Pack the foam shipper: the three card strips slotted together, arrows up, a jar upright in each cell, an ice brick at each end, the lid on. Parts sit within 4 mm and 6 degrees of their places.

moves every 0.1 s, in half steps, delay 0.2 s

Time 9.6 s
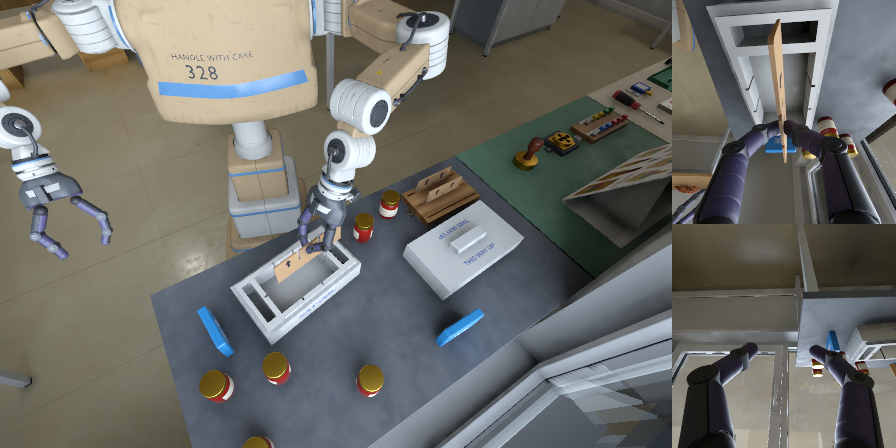C554 R375641337525582449590500544060t500461646i500538646e310581396 L483646337469591473566500425000t500505645i500492646e535572401

L500514500
hold
L501500504
hold
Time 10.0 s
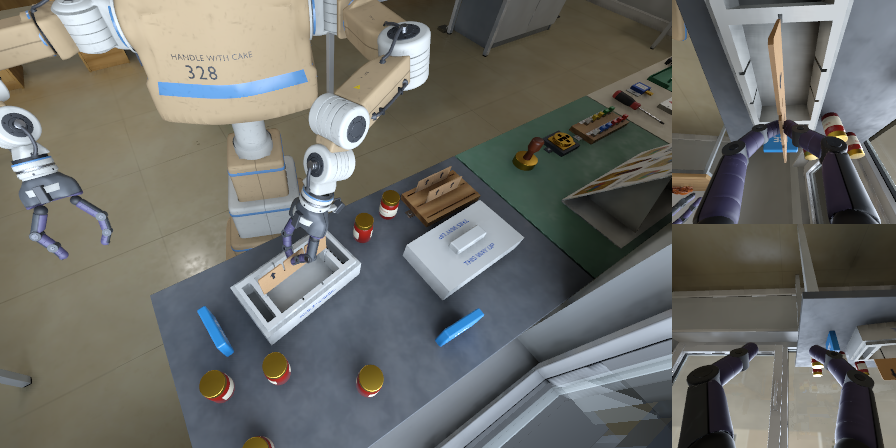C554 R375641337525582449590500544060t500461646i500538646e310581396 L481650335468591472567500425000t500505645i500492646e533575400

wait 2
R503496503
L503498503
L506498505
hold
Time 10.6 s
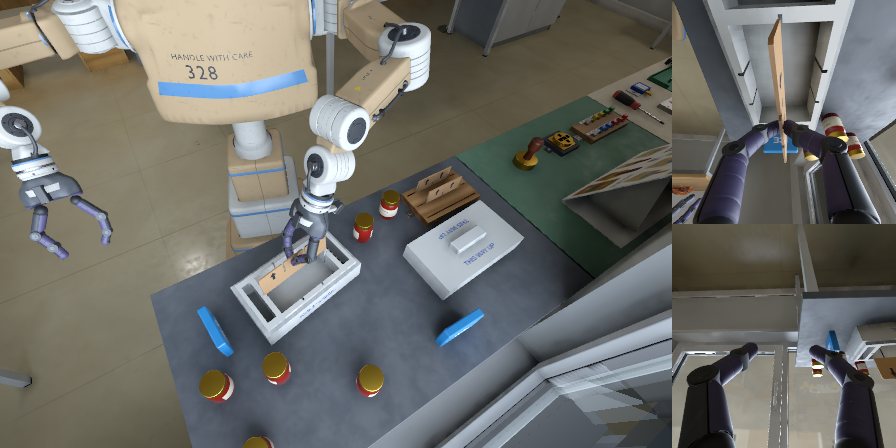C554 R375641337525582449590500544060t500461646i500538646e310581396 L481650335468591472567500425000t500505645i500492646e533575400

hold
hold
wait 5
L502500501502502506500
L502504499505504509500
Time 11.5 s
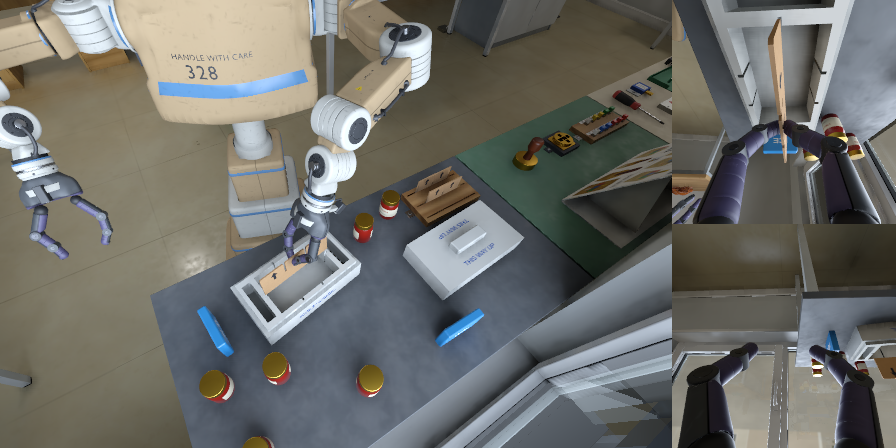C554 R375641337525582449590500544060t500461646i500538646e310581396 L481650335468591472567500425000t500505645i500492646e533575400

L502508499504502507500
L501510502
L501512504
L501510504
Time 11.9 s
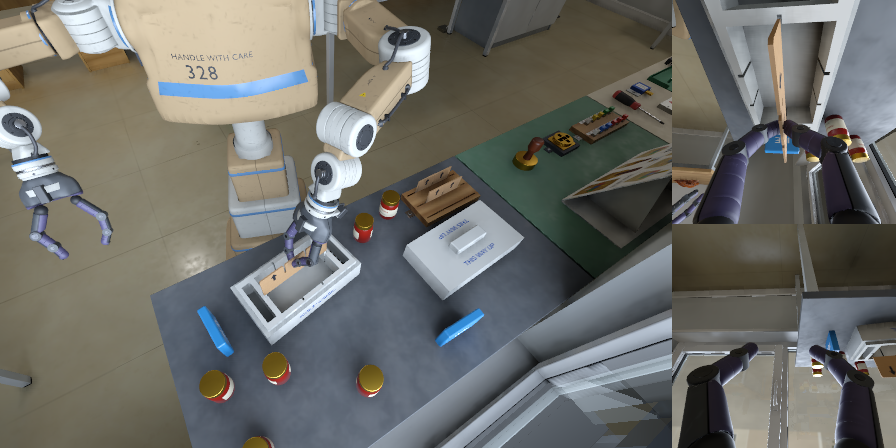C554 R375641337525582449590500544060t500461646i500538646e310581396 L481652335464590475565505424000t500505645i500492646e533577400

L503508503
L502506501
hold
L501500504
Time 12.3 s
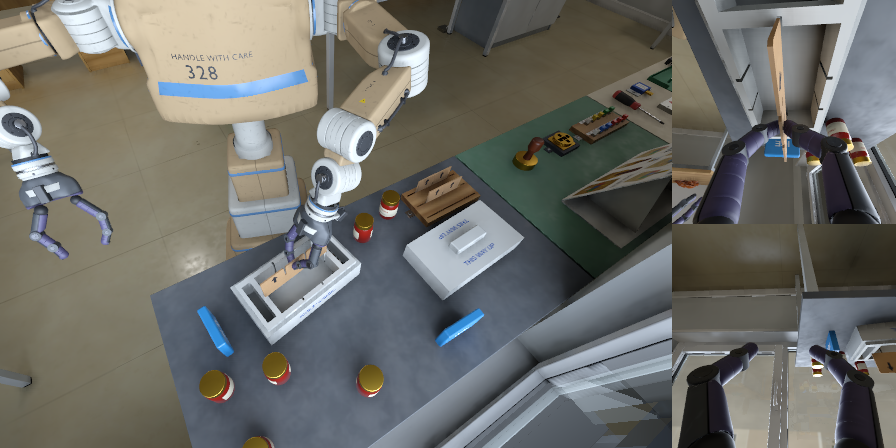C554 R375641337525582449590500544060t500461646i500538646e310581396 L481654335464590475565505424000t500505645i500492646e533578400

hold
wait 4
L501496504
L501494504500502500500
Li500536476
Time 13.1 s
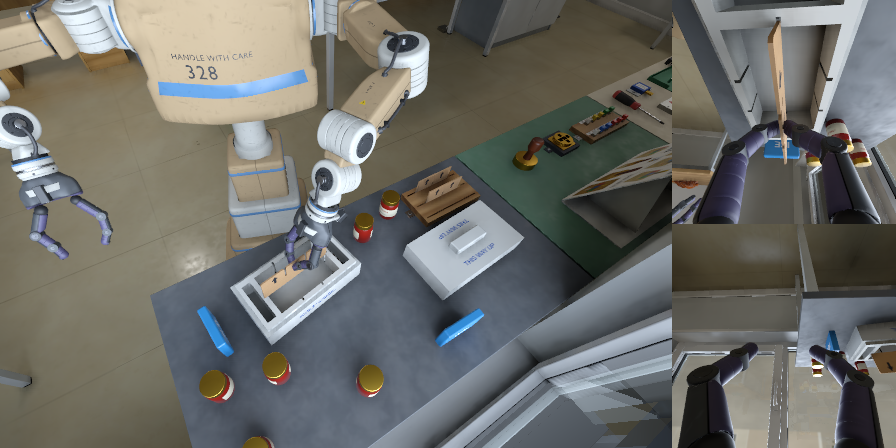C554 R375641337525582449590500544060t500461646i500538646e310581396 L481655335464590475565505424000t500505645i500492646e533578400

hold
L501500504
L501502504
hold
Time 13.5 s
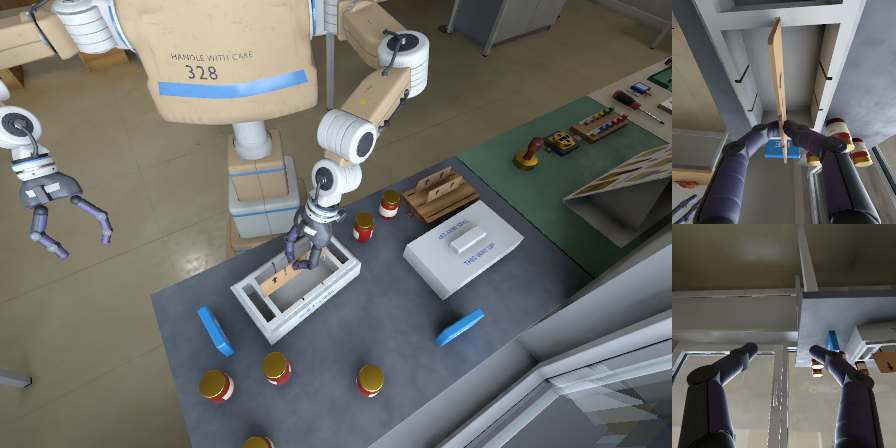C554 R375641337525582449590500544060t500461646i500538646e310581396 L481654335464590475565505424000t500505645i500492646e533578400

hold
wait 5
L501504504502500499500
L501510502503500497500
L501522502503500497500
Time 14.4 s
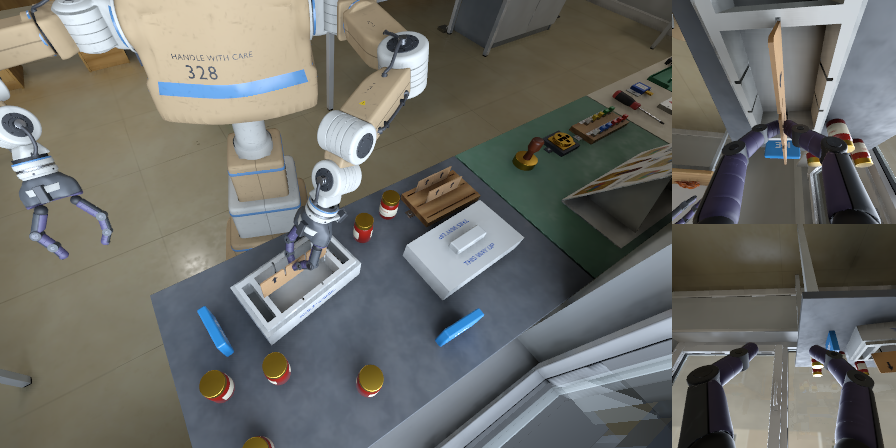C554 R375641337525582449590500544060t500461646i500538646e310581396 L481655335464590475565505424000t500505645i500492646e532579399

L501534504
L501540504
L501534504
L502536506
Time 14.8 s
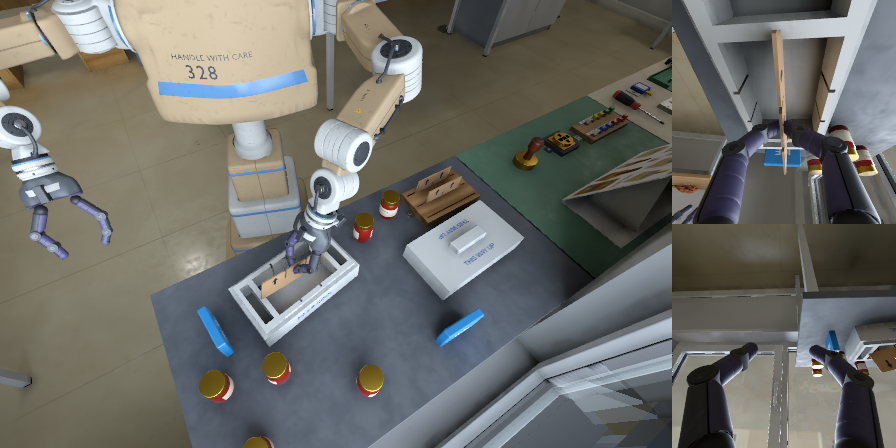C554 R375641337525582449590500544060t500461646i500538646e310581396 L481661335465590476565505424000t500505645i500492646e530582399

L504536505i500535477
L504532505
hold
hold
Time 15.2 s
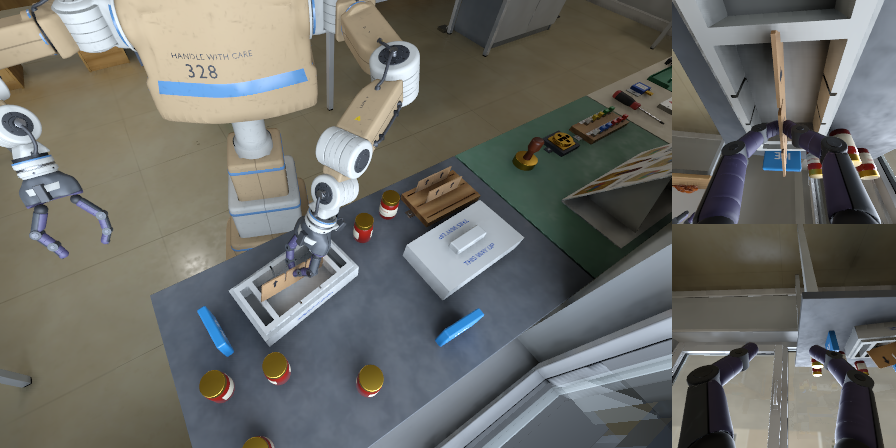C554 R375641337525582449590500544060t500461646i500538646e310581396 L481663334464590476565505424000t500504644i500492645e530584399

hold
L502510508
L502500506
L502488506500500500500
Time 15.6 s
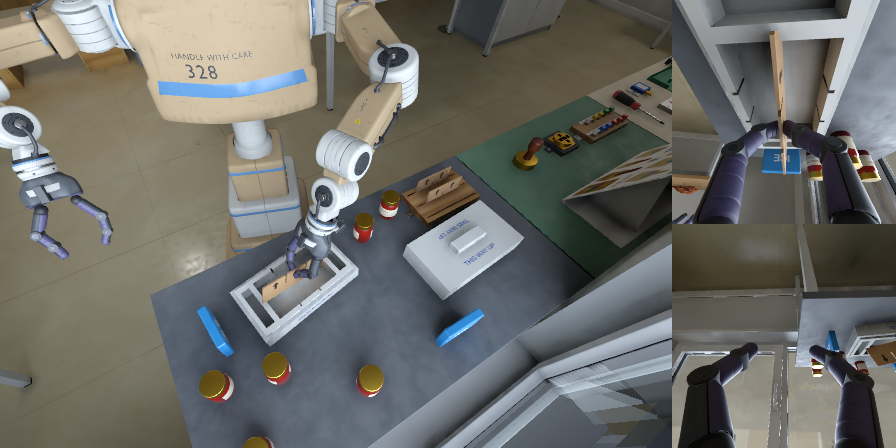C554 R375641337525582449590500544060t500461646i500538646e310581396 L481664334464590476565505424000t500504644i500492645e530584398

L501478504
L501470502499500498500
L499466502503500495500
L499468502510500491500
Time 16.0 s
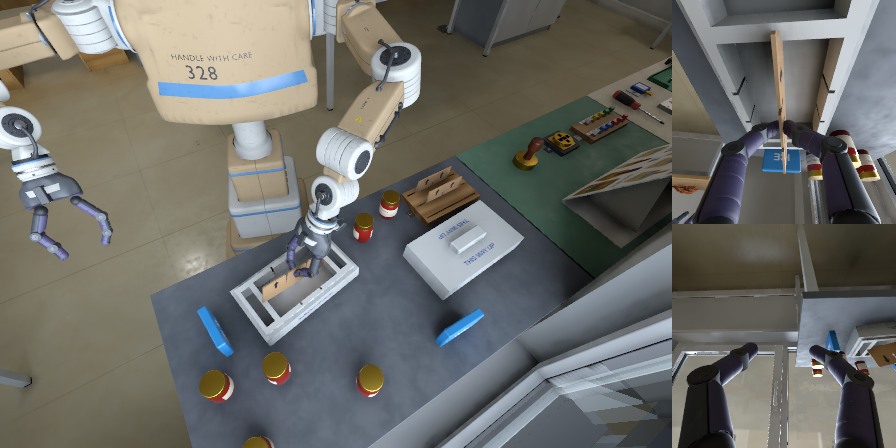C554 R375641337525582449590500544060t500461646i500538646e310581396 L481661334465590476565505424000t500505645i500492645e530582399

L501470502516500485500
L501470502519500482500
L499472502518500482500
L499476502512500486500e402488494
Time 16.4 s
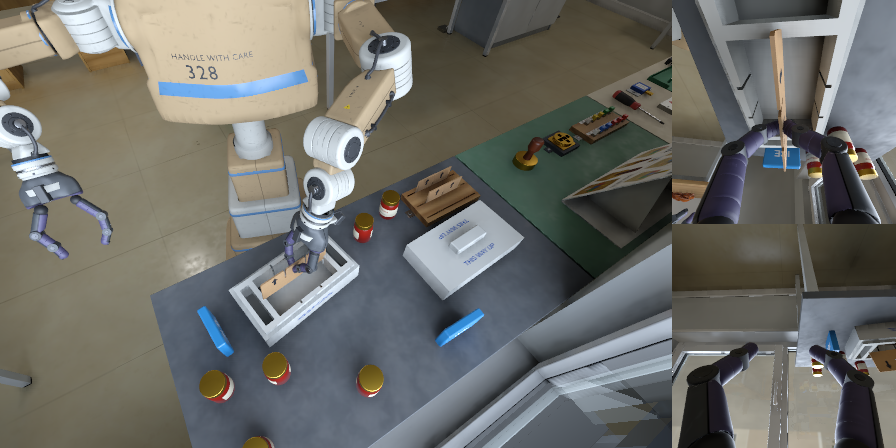C554 R375641337525582449590500544060t500461646i500538646e310581396 L481655334474596486565507425000t500505645i500492645e517575395

L499482504507500489500
L502490506
hold
hold
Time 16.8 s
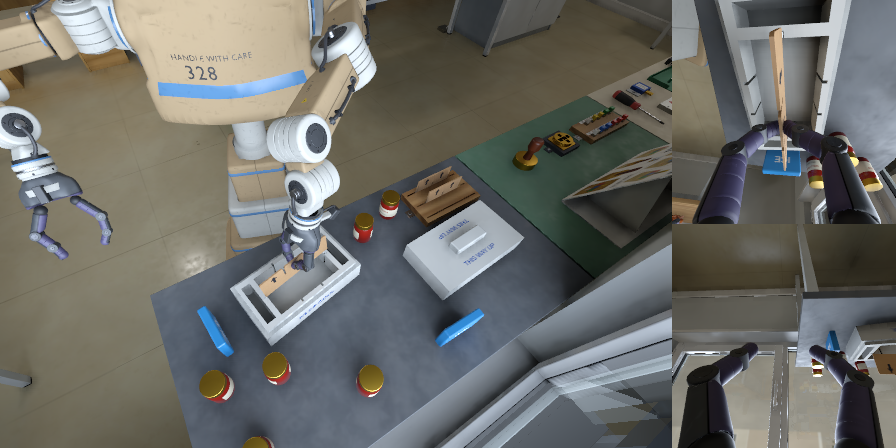C554 R375641337525582449590500544060t500461646i500538646e310581396 L481651334481598493566507425000t500505645i500492645e503573395

hold
L502498508
hold
hold
hold
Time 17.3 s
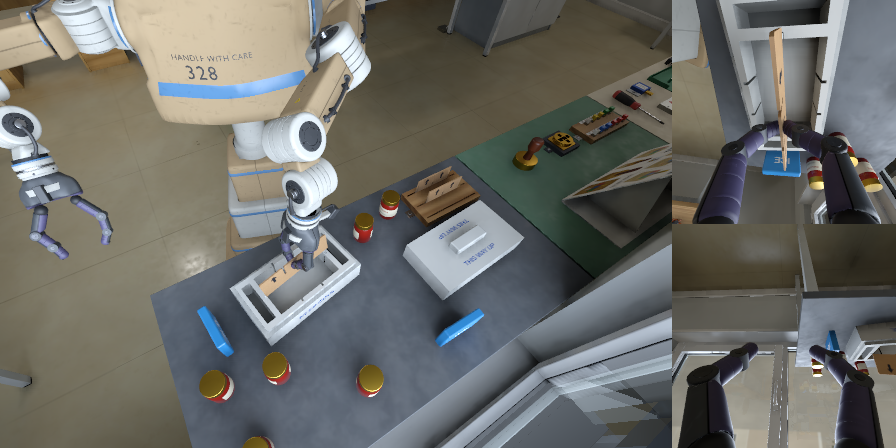C554 R375641337525582449590500544060t500461646i500538646e310581396 L481651334481598492566507425000t500505645i500492645e503573395

hold
hold
L502498508
L503498510
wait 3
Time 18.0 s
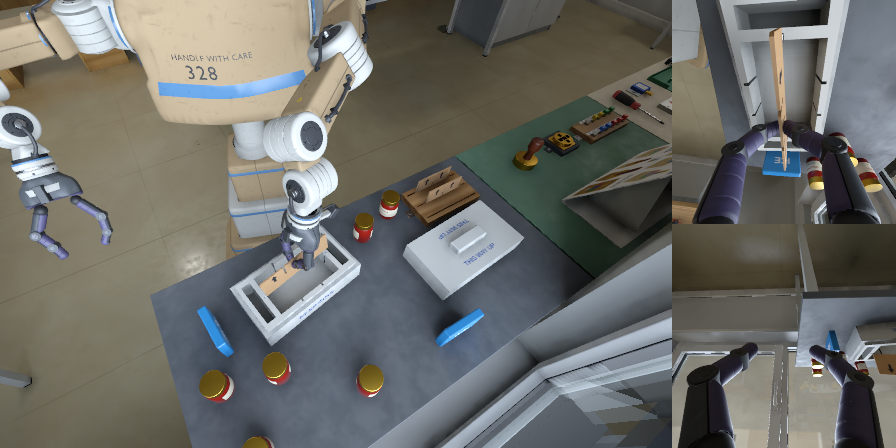C554 R375641337525582449590500544060t500461646i500538646e310581396 L481651334481598492566507425000t500505645i500492645e504573395

L500504508492500509500
L500504506484500517500
L503502503486500515500
L504506505
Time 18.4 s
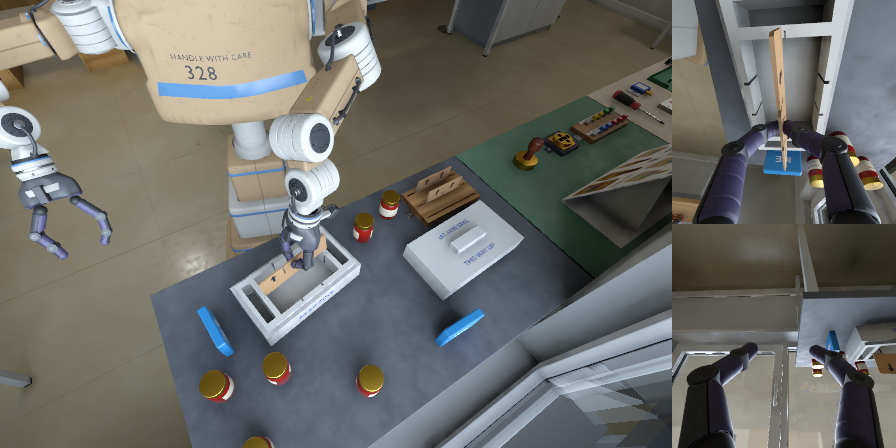C554 R375641337525582449590500544060t500461646i500538646e310581396 L481652334476596487565506425000t500505645i500492645e515574395

L499508504
L499508504
L501508504
L504506505
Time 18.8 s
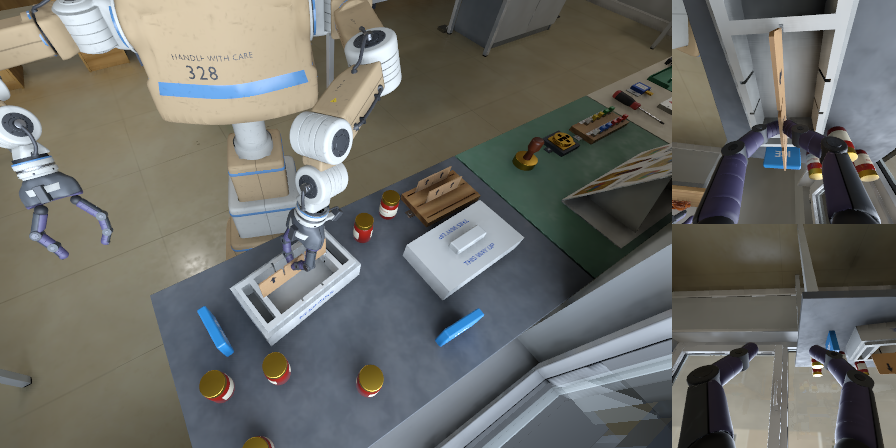C554 R375641337525582449590500544060t500461646i500538646e310581397 L481654334473595485565506424000t500505645i500492645e518576396

L504506505
hold
hold
hold
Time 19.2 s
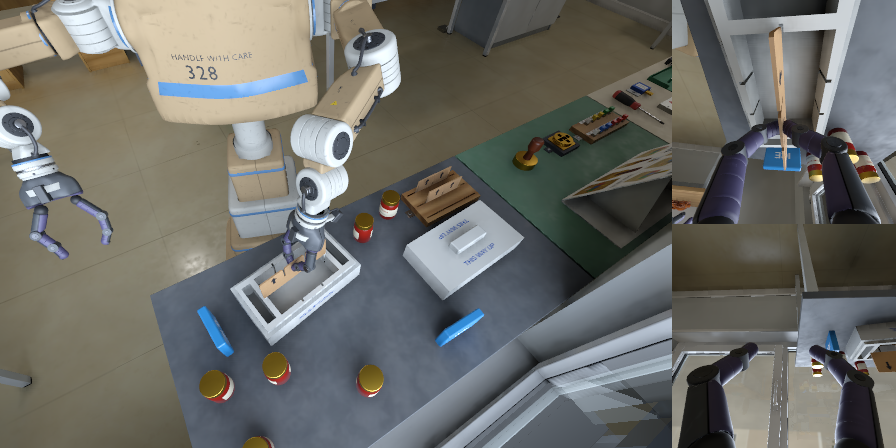C554 R375641337525582449590500544060t500461646i500538646e310581396 L481655334473595485565506424000t500505645i500492645e518576396

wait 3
L502496506
L502494506
hold
L504498505
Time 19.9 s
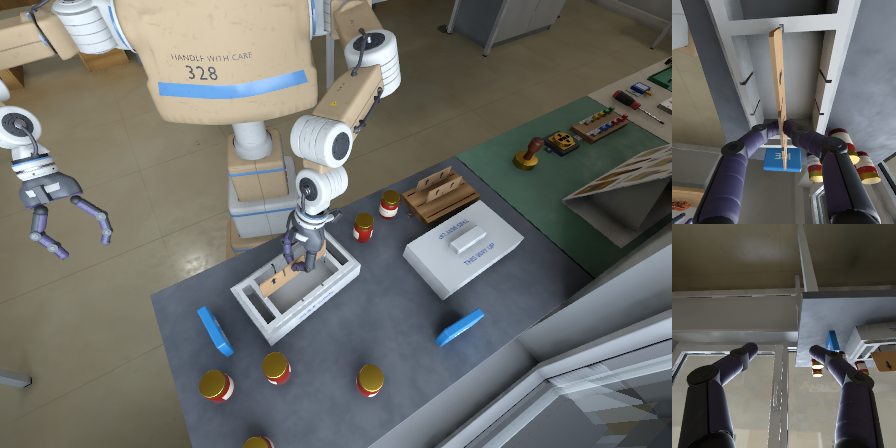C554 R375641337525582449590500544060t500461646i500538646e310581396 L481655334473595485565506424000t500505645i500492645e519576396

L504500505
L504504505
L502506506
L501506504
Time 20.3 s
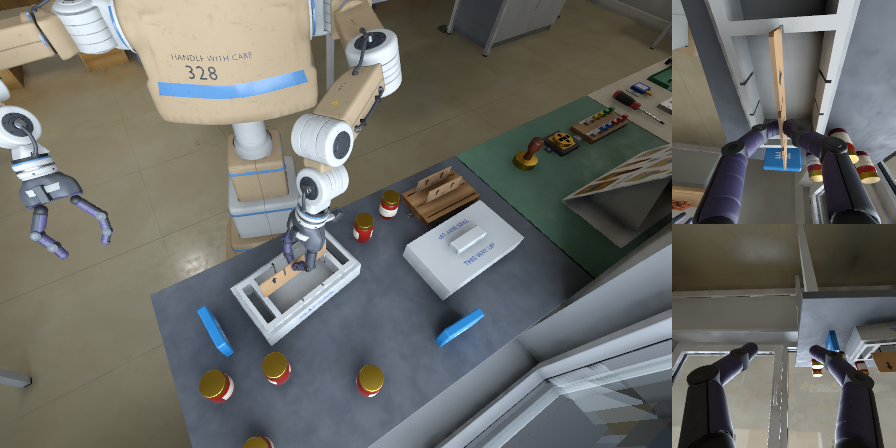C554 R375641337525582449590500544060t500461646i500538646e310581396 L481655334473595485565506424000t500505645i500492645e519576396

L501506504
hold
L501500504499500502500t500477485
hold
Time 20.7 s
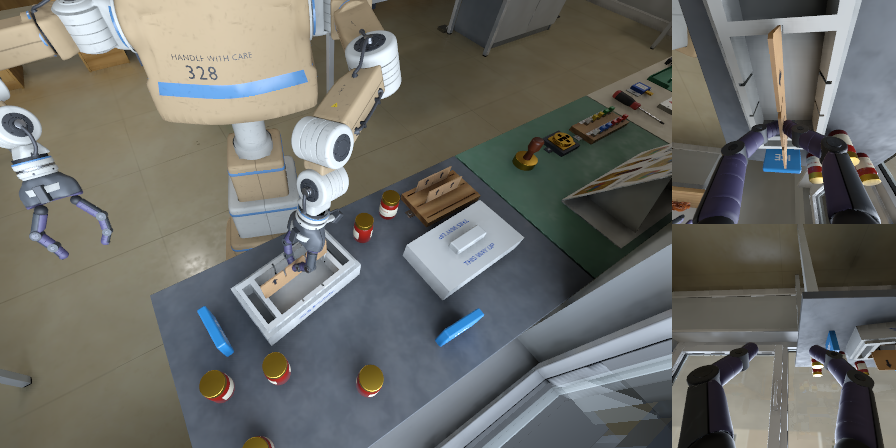C554 R375641337525582449590500544060t500461646i500538646e310581396 L481656334473595485565506424000t500505645i500492645e519577396

hold
L502496506500500500500
hold
L501498504
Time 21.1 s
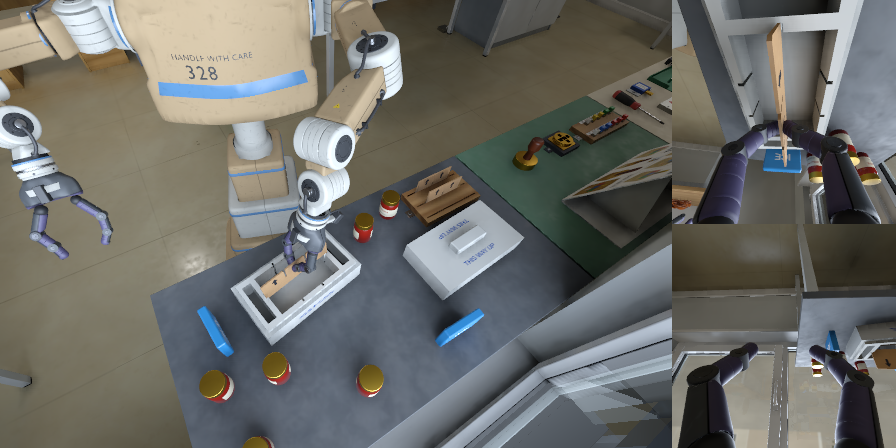C554 R375641337525582449590500544060t500461646i500538646e310581396 L481656335473595485565507424000t500505644i500492645e520577396

hold
hold
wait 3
L501498502
hold
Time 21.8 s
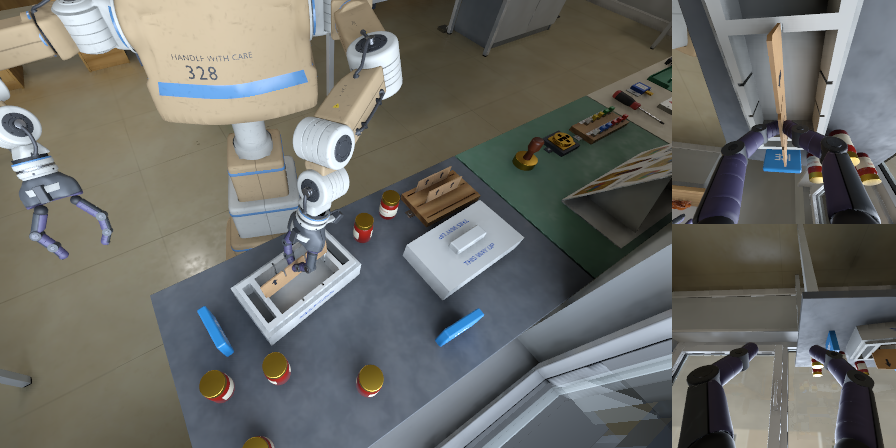C554 R375641337525582449590500544060t500461646i500538646e310581396 L481656335473595485565507424000t500505644i500492645e519577396

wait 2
L501496504
hold
L501496502
hold
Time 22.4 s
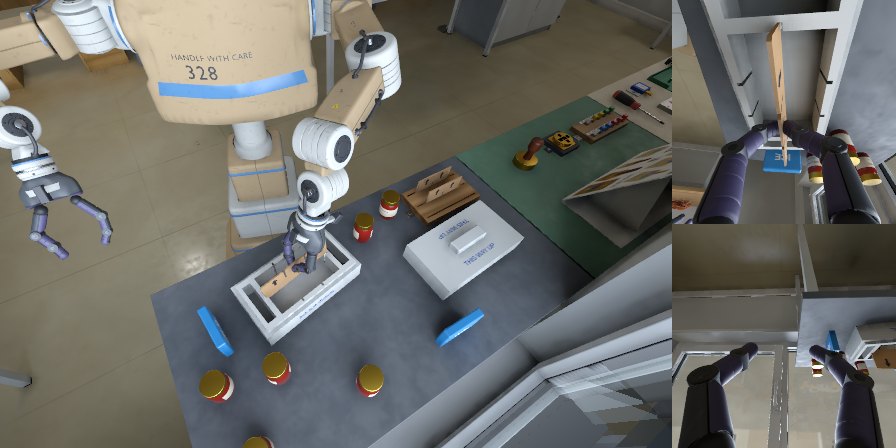C554 R375641337525582449590500544060t500461646i500538646e310581396 L481656334473595485565507424000t500505644i500492645e519577396

L501500502
L501504502
L501506504
L502504506
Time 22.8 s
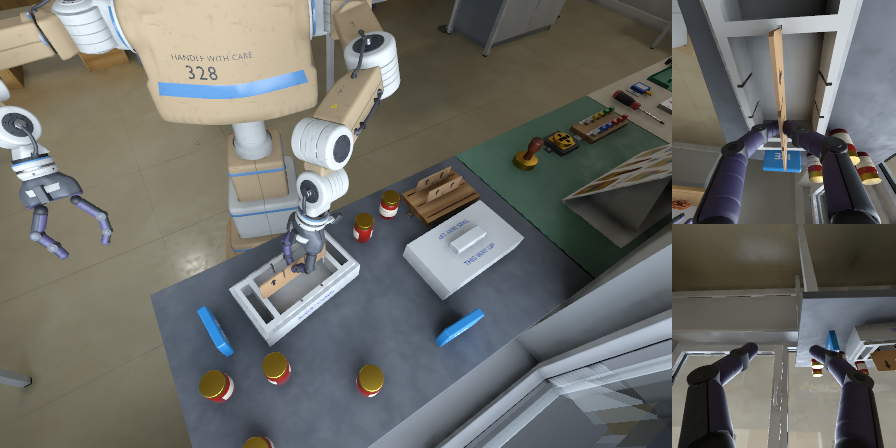C554 R375641337525582449590500544060t500461646i500538646e310581396 L481656334473595485565507424000t500505644i500492645e518577395

L502502506
hold
hold
hold
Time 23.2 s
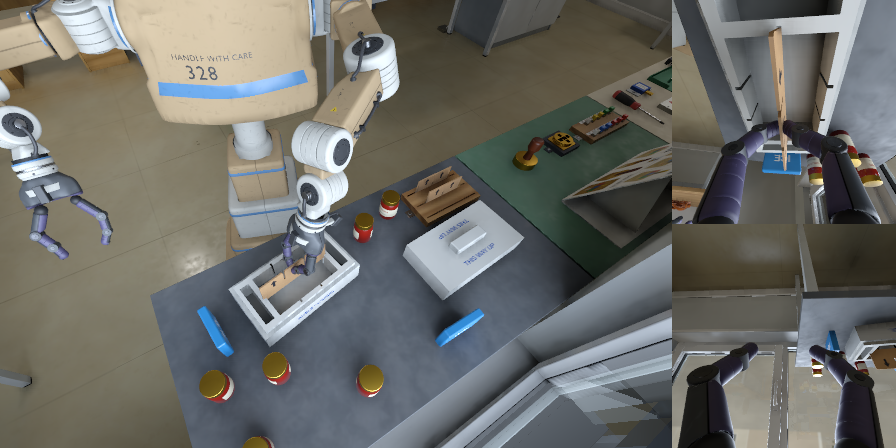C554 R375641337525582449590500544060t500461646i500538646e310581396 L481657334472595485565507424000t500505644i500492645e518578395

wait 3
L501502504
L501510504
L499518504
L501526504
L501528504
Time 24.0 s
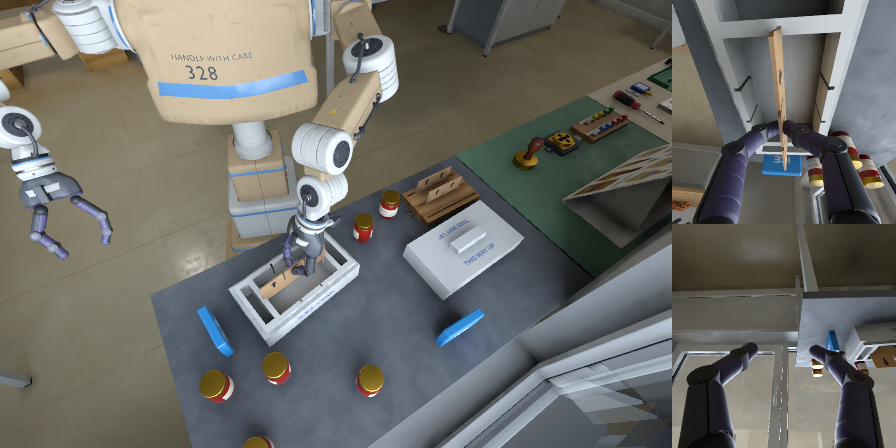C554 R375641337525582449590500544060t500461646i500538646e310581396 L480659334473595485565507424000t500505644i500492645e517580395

L501526504
L501518504
L501512504
hold
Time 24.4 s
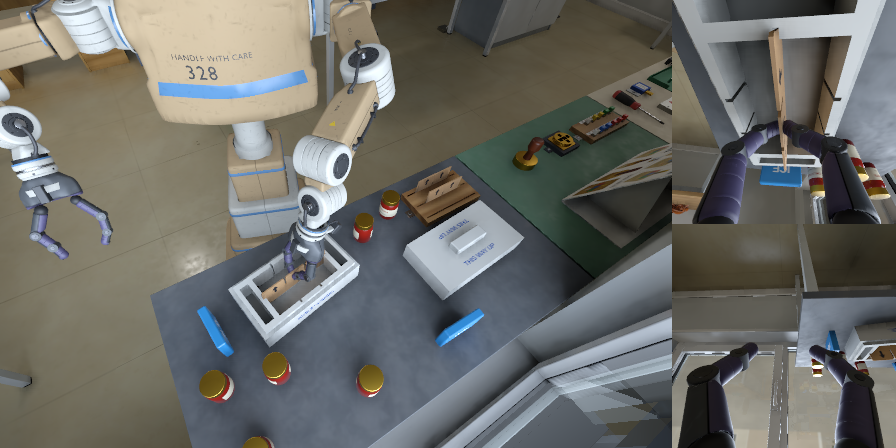C554 R375641337525582449590500544060t500461646i500538646e310581396 L480666334473595485565507424000t500505644i500492645e516583395

L502500506
hold
hold
L501496504t500488494i500519491
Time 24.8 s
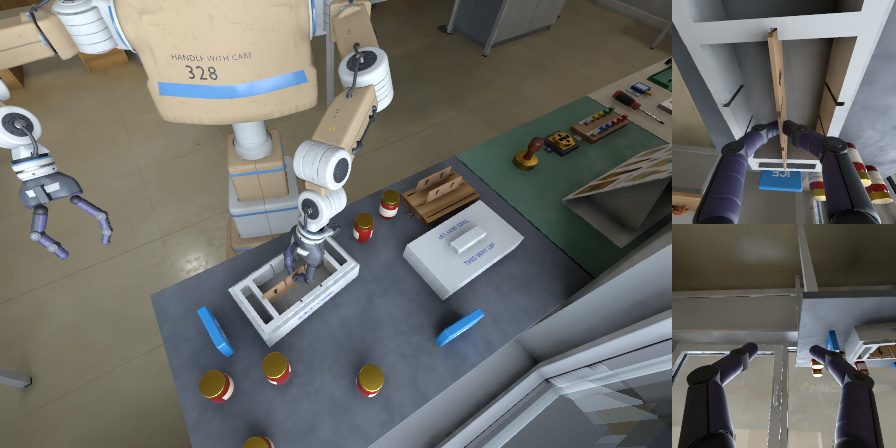C554 R375641337525582449590500544060t500461646i500538646e310581396 L480667334473595484565506424000t500504644i500492645e516584395

Lt500499500i500501500
Lt500502500i500498500
L502496506t500504500i500496500
Lt500504499
L501494504
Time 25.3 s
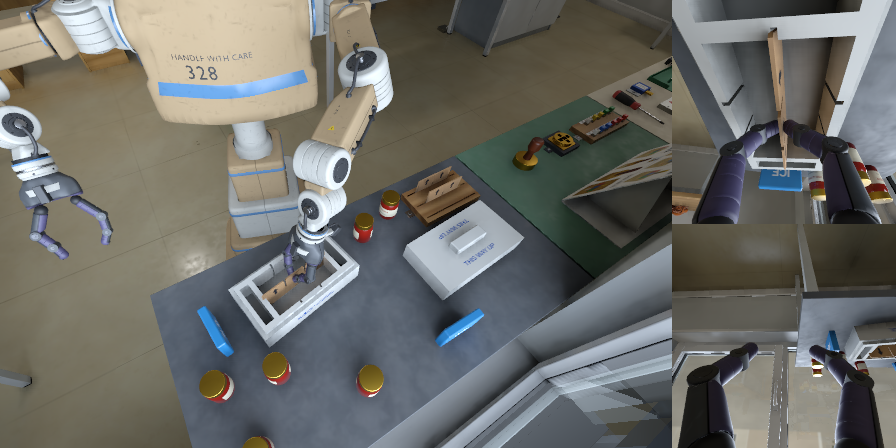C554 R375641337525582449590500544060t500461646i500538646e310581396 L480666334473595485565507424002t500507645i500489646e516584395

L501480504t500504500
L502462506t500504501i500499500
L502434506t500504501i500499500
L502416506
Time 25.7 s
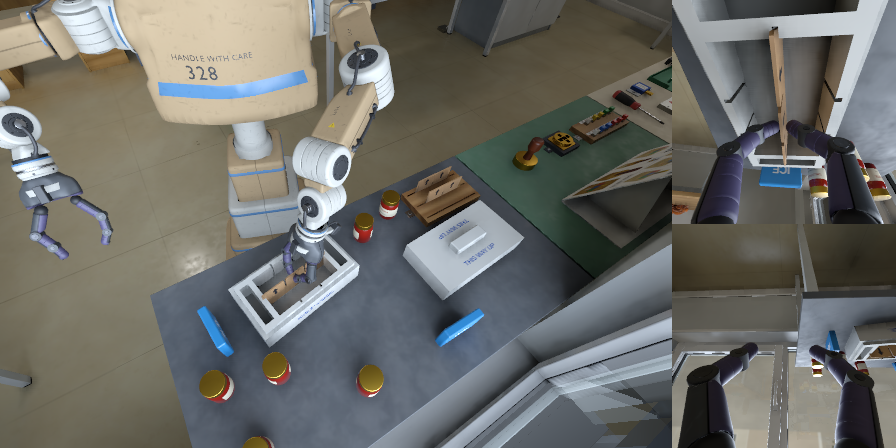C554 R375641337525582449590500544060t500461646i500538646e310581396 L480663333473595484565506424009t500512645i500487646e517581395

L502424506
L502450506t500501501
L501472504
Li500499500
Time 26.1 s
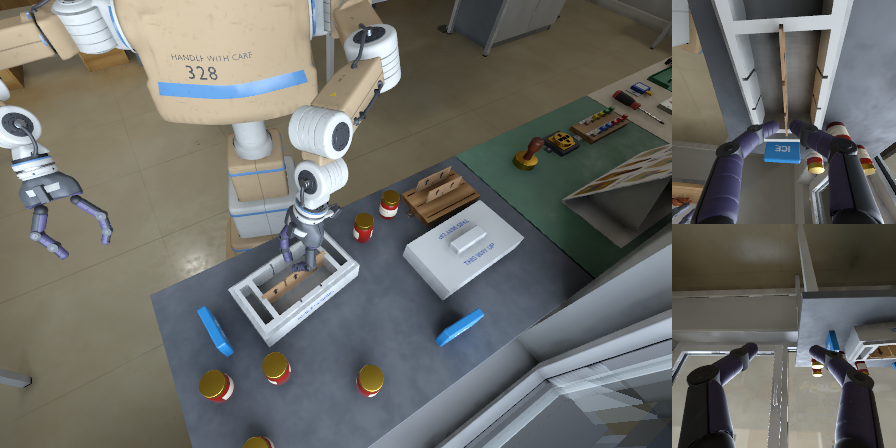C554 R375641337525582449590500544060t500461646i500538646e310581396 L480648334473595484565506424012t500515646i500486646e518573396

hold
hold
B501499501
B505495508
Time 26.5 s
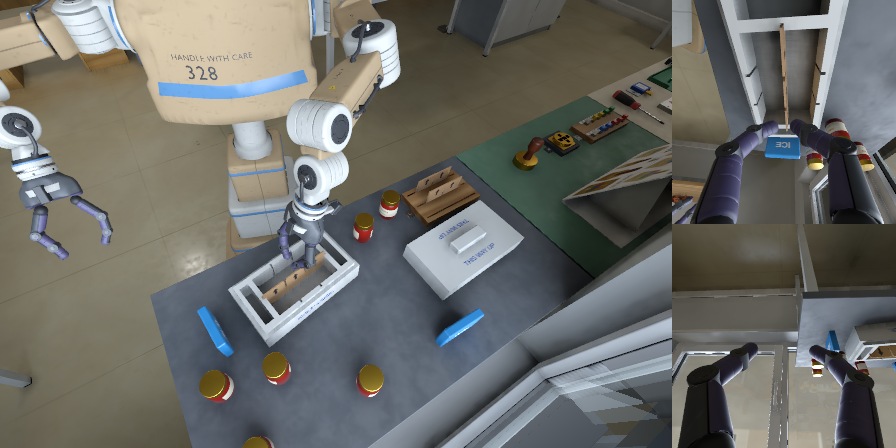C554 R375641337525582449590500544060t500461646i500538646e310581396 L480647333473595485565507424013t500515646i500486646e518572396

B512486520
B522477534
B530469546
B535464554
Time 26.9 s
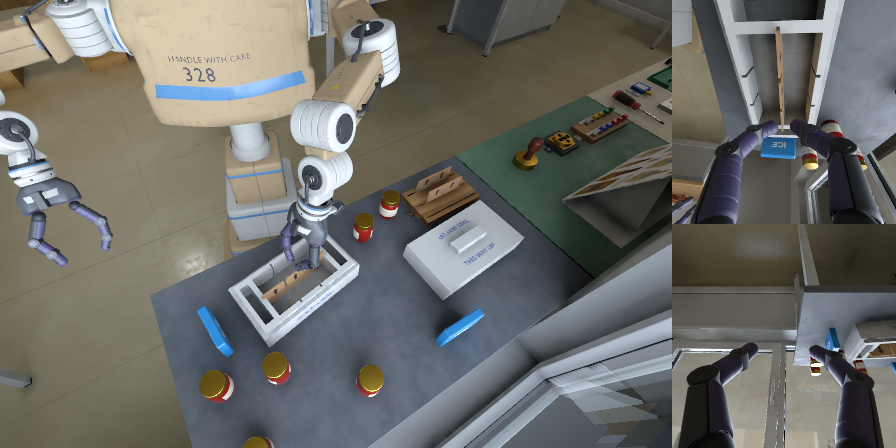C554 R378640328528582450587500549060t500461646i500538646e309581383 L483647331473595483569506428013t500515646i500485646e516572394

B539461559
B540460560
B537462556
B533467550
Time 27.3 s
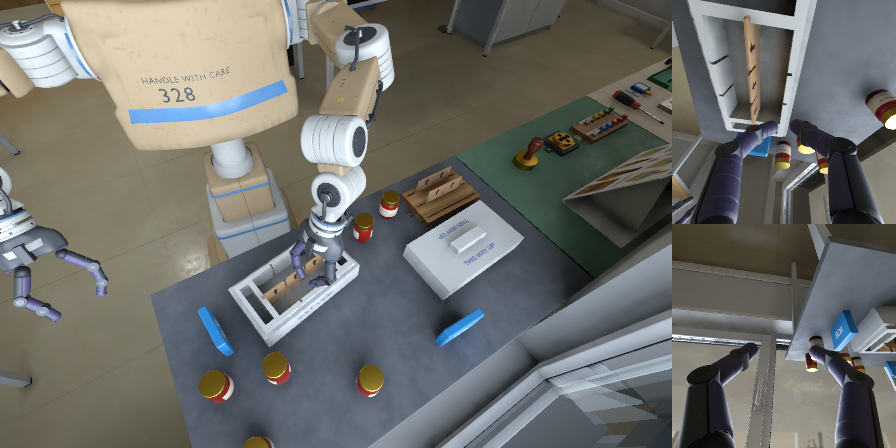C554 R388641300536582456578500563060t500461646i500538646e312581344 L492647321477595479580507441013t500515646i500485646e514572390

B526474540
B516483525
B507492511
hold
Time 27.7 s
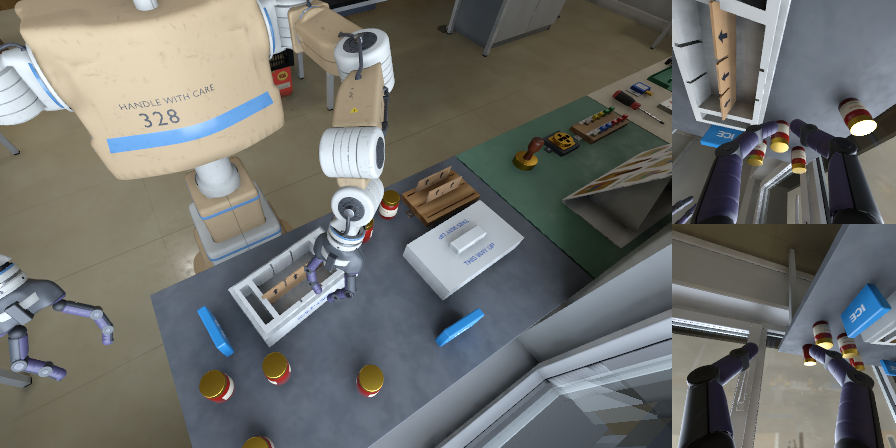C554 R399641282541582460570500572060t500461646i500538646e318581317 L500647315479595476587507451013t500515646i500485646e514572387

hold
hold
hold
hold
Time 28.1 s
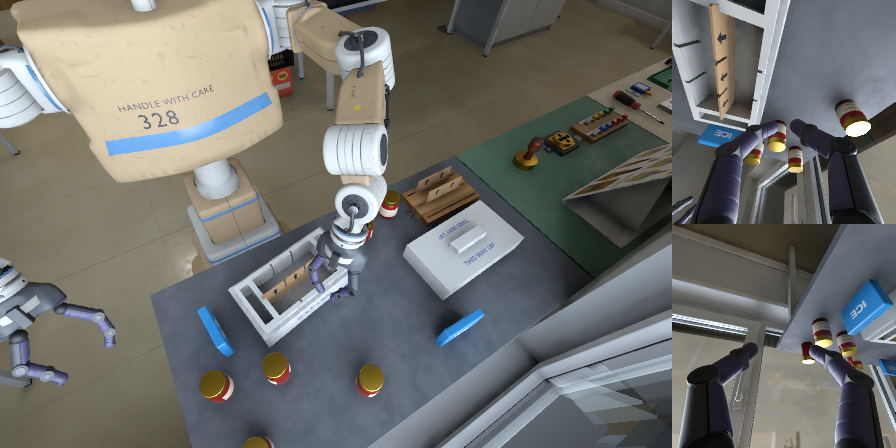C554 R399641283541582460569500572060t500461646i500538646e318581316 L499647316479595476587507451013t500515646i500485646e513572387

hold
hold
hold
hold
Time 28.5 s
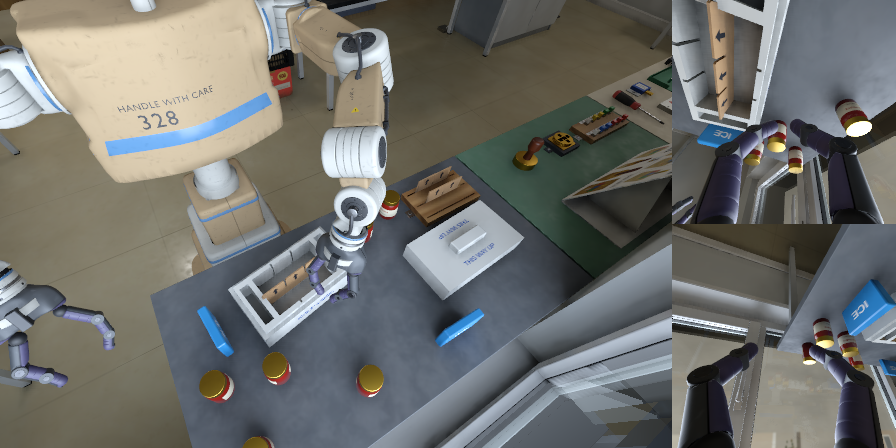C554 R399641283541582460570500572060t500461646i500538646e318581316 L499647315479595476587507451013t500515646i500485646e513572387

L509492516501502498500t500502500i500498501
L522488531503504495500
L543490552504508493500t500502500i500498500
L562494573505512488500
L571498583506514486500
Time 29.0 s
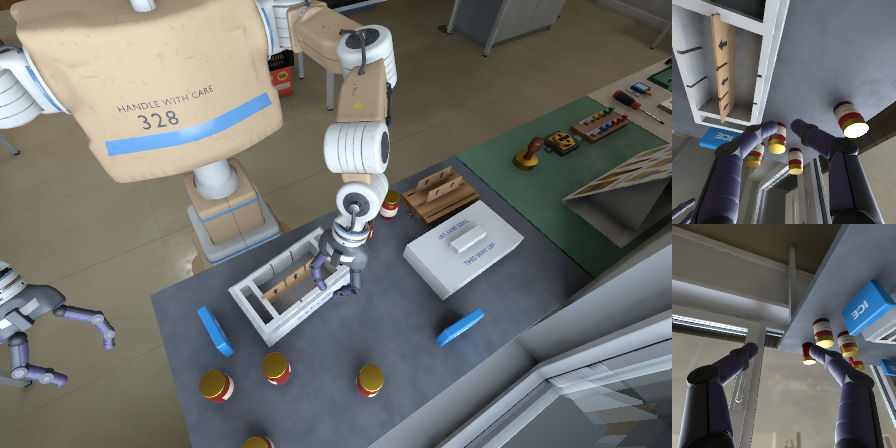C554 R399641283541582460570500572060t500461646i500538646e318581316 L504646321482596478586504449017t500517646i500484647e518570390

L572502587510514486500
L572504587510514486500e539478545
L574504586510514486500e535474548
L575506588510514486500
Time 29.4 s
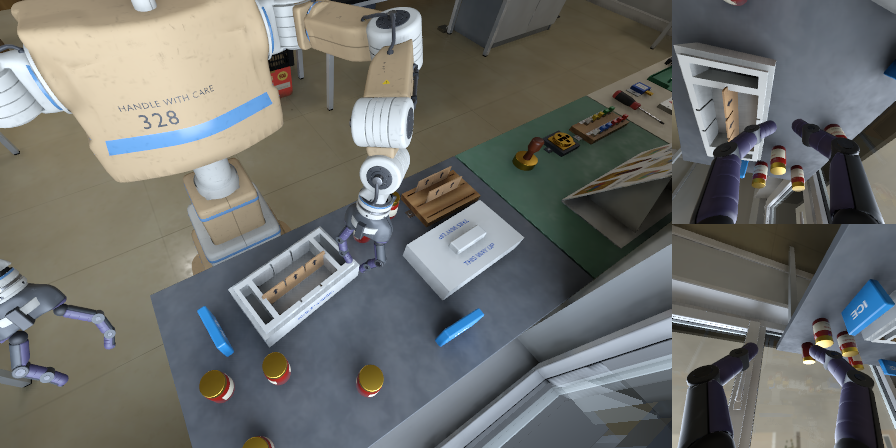C554 R399641283541582460570500572060t500461646i500538646e318581316 L518646336489598484581500441018t500517646i500483646e530566402

L575508588510514486500
L572508585510514486500
L572508585512514486500
L572506585513514488500
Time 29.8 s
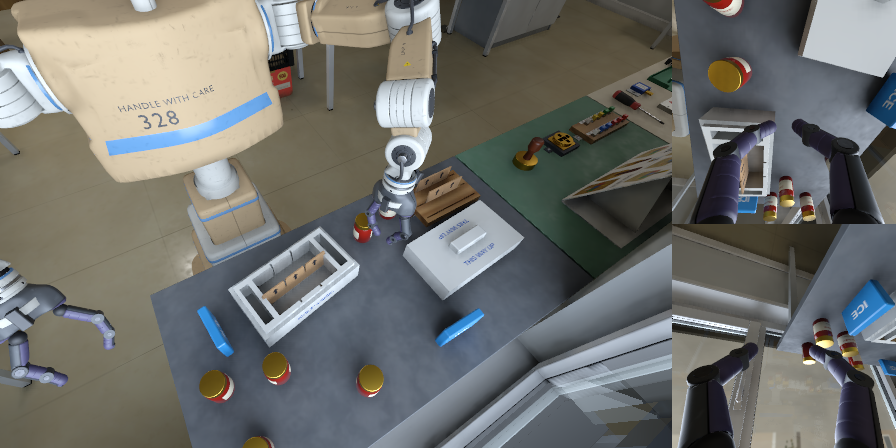C554 R399641283541582460570500572060t500461646i500538646e318581316 L534648354498600491574496433018t500517646i500483646e538564414

L574508586513514488500
L571508583511514488500
L572508585511514488500e515496542
L571508583513514488500
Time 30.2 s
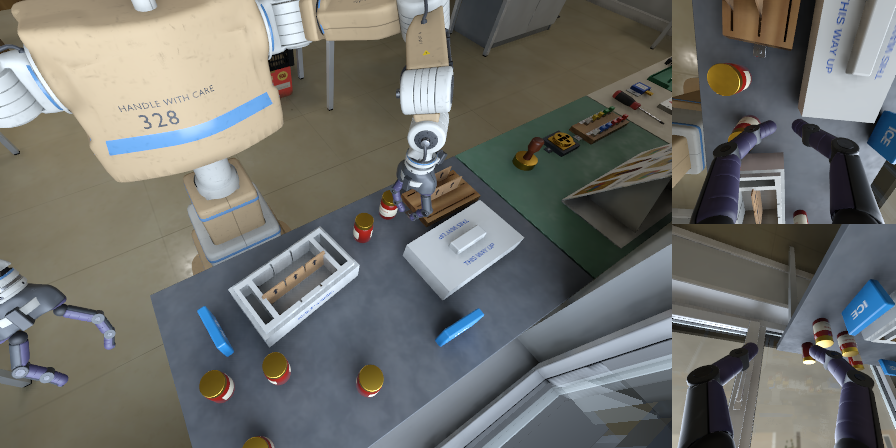C554 R399641283541582460570500572060t500461646i500538646e318581316 L550650373507600500566496425018t500517646i500483646e543564425

L573508582513514488500
L571508583513512488500
L569508582513512488500
L559508570512512490500
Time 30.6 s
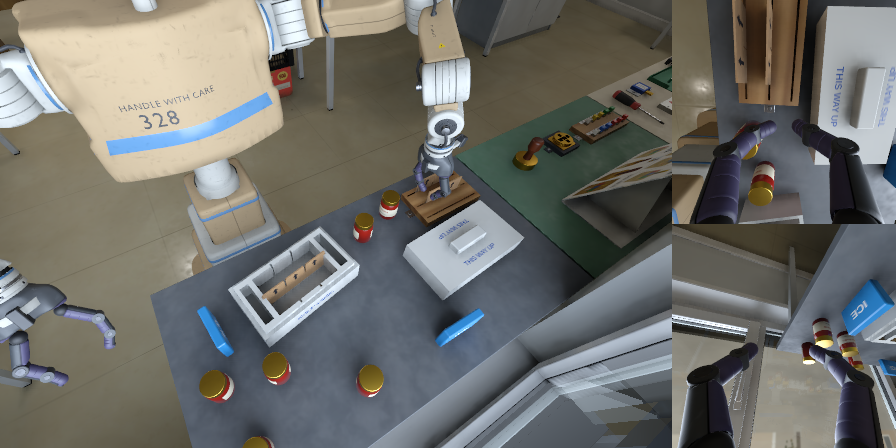C554 R399641283541582460570500572060t500461646i500538646e318581316 L566653390515599507558498418018t500517646i500483646e546564435

L542508550508508491500
L524510530505504494500
L507510510
hold
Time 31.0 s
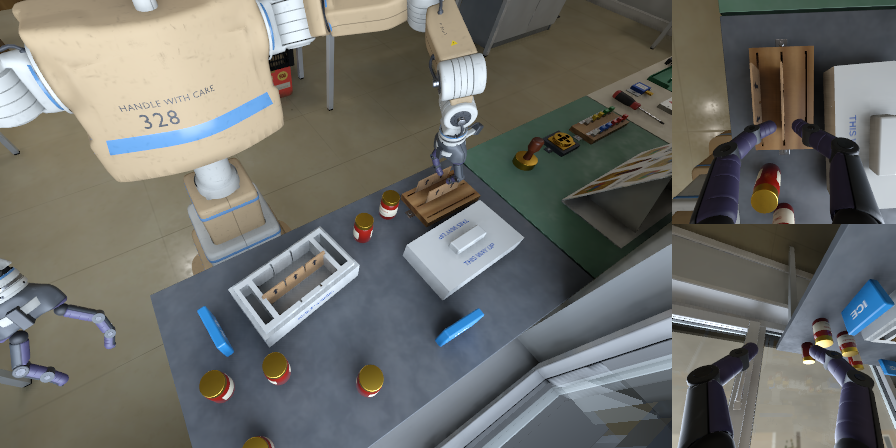C554 R399641283541582460570500572060t500461646i500538646e318581316 L577655404522597513552500414018t500517646i500483646e548566441

hold
L496498501
hold
hold
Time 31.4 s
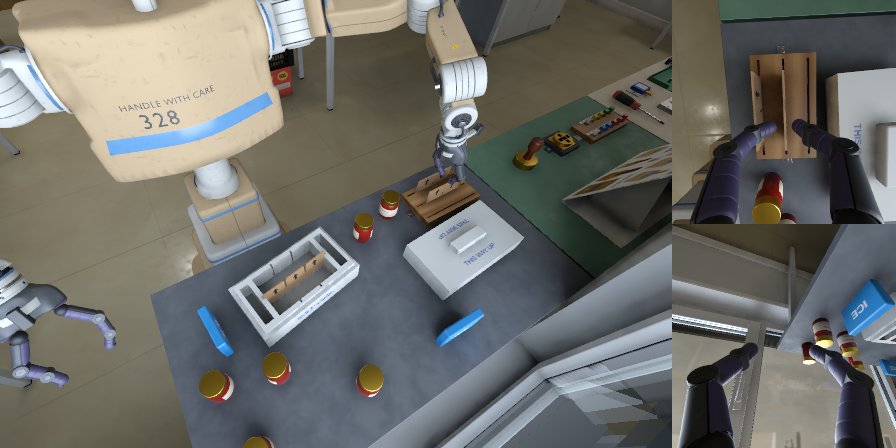C554 R399641283541582460570500572060t500461646i500538646e318581316 L578656404522597514551500414018t500517646i500483646e548566440

hold
hold
L498496501
L498496499
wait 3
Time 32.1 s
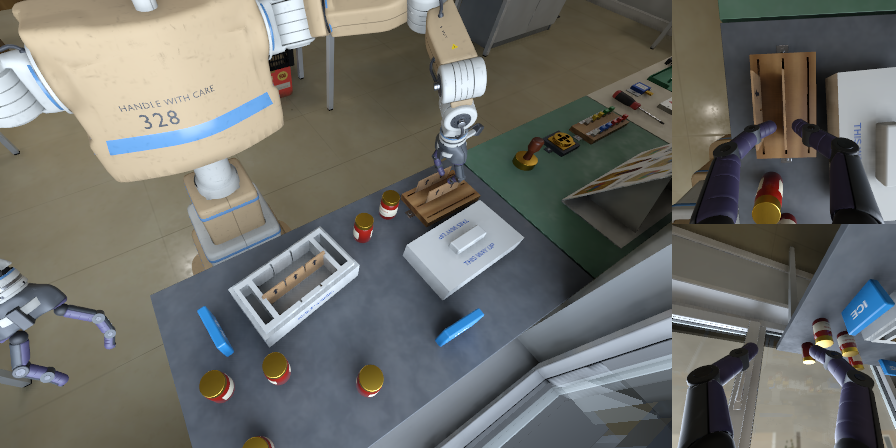C554 R399641283541582460570500572060t500461646i500538646e318581316 L577656404522597514551500414018t500517646i500483646e548566440

L498504501
L498514499
L498528499
L498538501
L498536501
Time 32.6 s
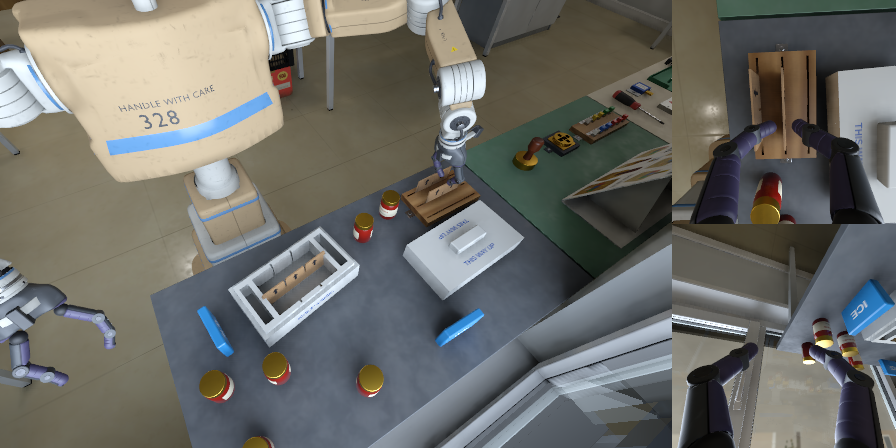C554 R399641283541582460570500572060t500461646i500538646e318581316 L577660403522597514551501414018t500517646i500483646e548568439

L498526501t500494500i500505500
L499516502
L499510502t500494500
Lt500494500i500505500
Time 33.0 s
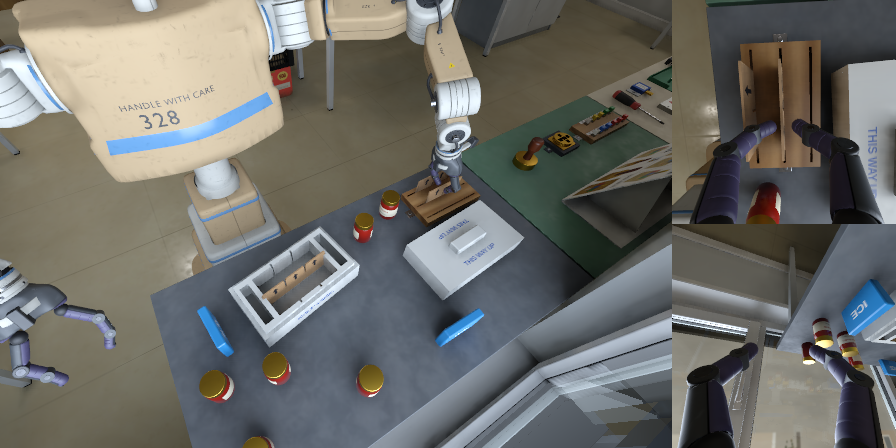C554 R399641283541582460570500572060t500461646i500538646e318581316 L577667403522597514551501414010t500513646i500486647e548572437

Lt500494500i500505500
Lt500495500i500505500
Lt500499500i500501500
Lt500490495i500515493
